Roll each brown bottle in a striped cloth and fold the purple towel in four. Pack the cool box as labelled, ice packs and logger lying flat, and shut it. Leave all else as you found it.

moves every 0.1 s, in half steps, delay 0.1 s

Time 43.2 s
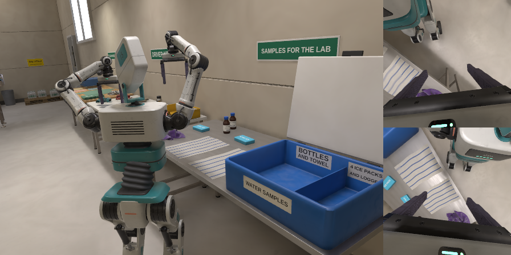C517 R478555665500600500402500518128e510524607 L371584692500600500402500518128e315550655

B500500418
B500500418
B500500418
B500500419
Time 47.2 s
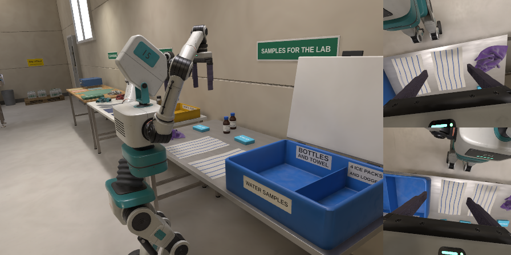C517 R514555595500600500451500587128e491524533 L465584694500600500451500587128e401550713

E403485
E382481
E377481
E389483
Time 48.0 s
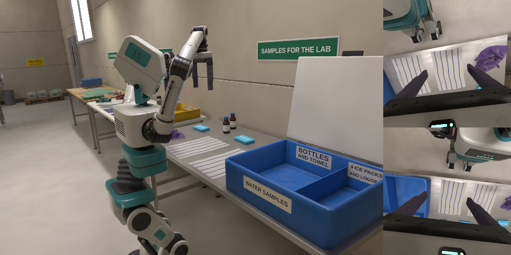C517 R514555595500600500451500587128e491524533 L465584694500600500451500587128e401550713

hold
hold
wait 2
E504501
E521503
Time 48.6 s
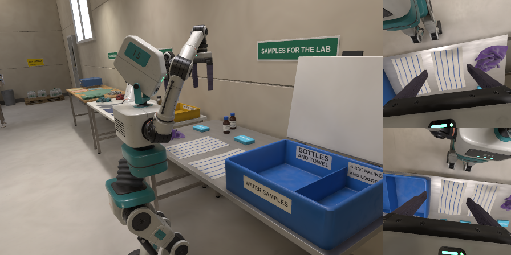C517 R514555595500600500451500587128e491524533 L465584694500600500451500587128e401550713

E548506
E580510
E610514
E634517
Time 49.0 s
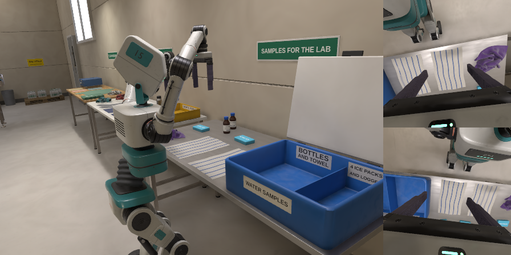C517 R514555595500600500451500587128e491524533 L465584694500600500451500587128e401550713

E649519
E655519
E651519
E637517
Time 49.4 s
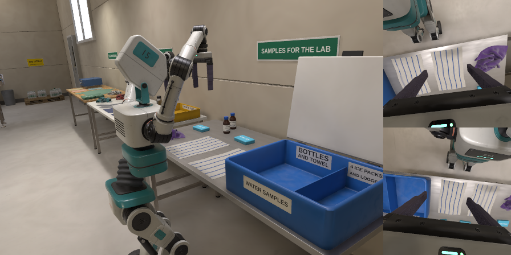C517 R514555595500600500451500587128e491524533 L465584694500600500451500587128e401550713

E614514
E583510
E549506
hold
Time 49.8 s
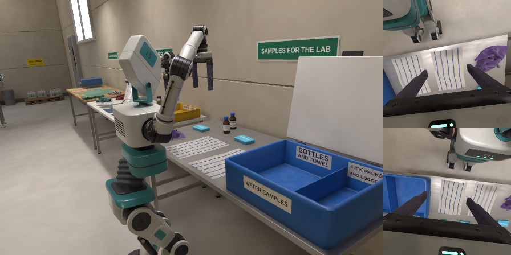C517 R514555595500600500451500587128e491524533 L465584694500600500451500587128e401550713

hold
hold
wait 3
B500500499
B503500492
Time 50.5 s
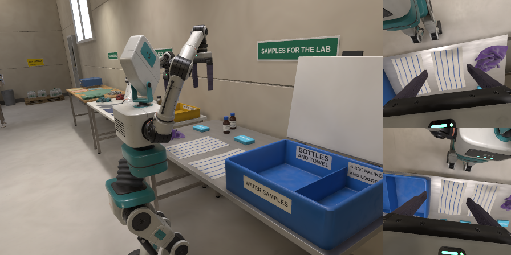C517 R514555595500600500451500587128e491524533 L465584694500600500451500587128e401550713

B507500478
B512500461
B516499448
R501500497 L504500498 B520499438
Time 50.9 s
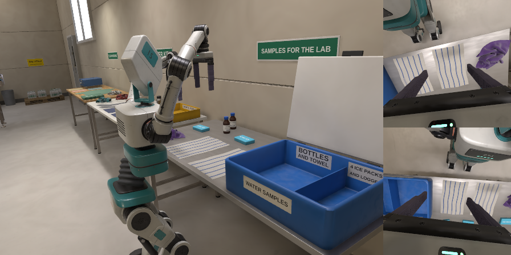C517 R516555591500600500456500590128e490524530 L474584692500600500456500590128e411550716

R501500497 L503500498 B521499432
B522499430
B521498433
B519498440
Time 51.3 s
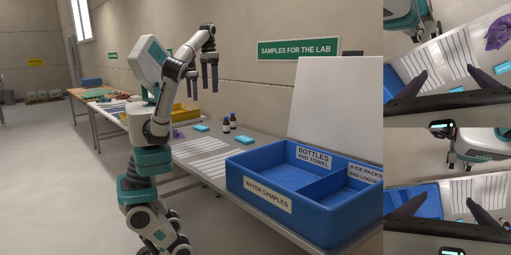C517 R522555575500600500475500597128e484524521 L502584683500600500475500597128e445550719

B515499450
B511500463
B507500478
L497500503
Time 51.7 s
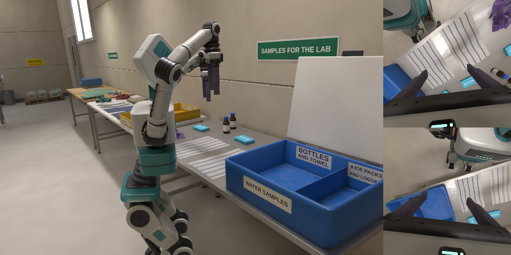C517 R525555562500600500491500600128e479524514 L522584672500600500491500600128e471550716

R500500503
hold
hold
hold
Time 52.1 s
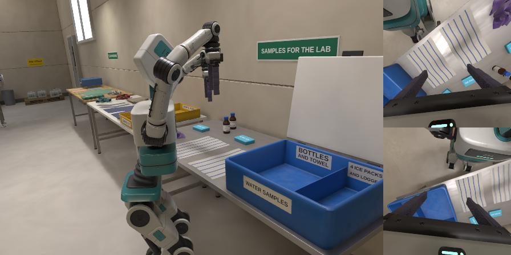C517 R525555561500600500492500600128e479524514 L523584671500600500492500600128e473550716

L500500500
hold
hold
hold
L501514517499484504472
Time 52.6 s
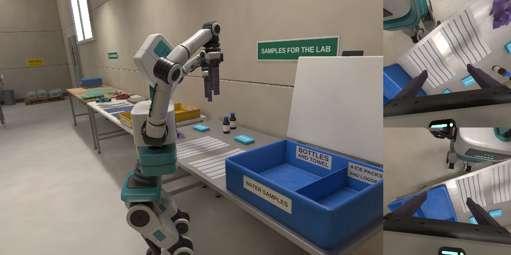C517 R525555561500600500492500600128e479524514 L523584671500600500492500600128e473550716

L502528535498470509500
L502534544497466510500
L504534542497464510500
L503532539498464509500
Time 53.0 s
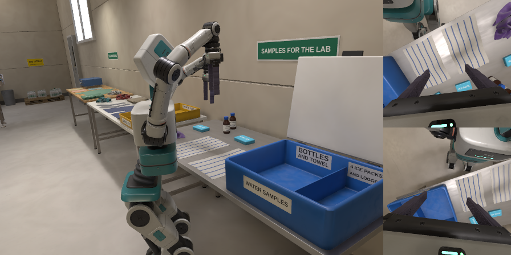C517 R525555561500600500492500600128e479524514 L524590679494600497471501596104e472554719

L503532539498464509500
L503532539497464510500e488518514
L503532539495466509500e488518514
L503532539494466508500e486522517
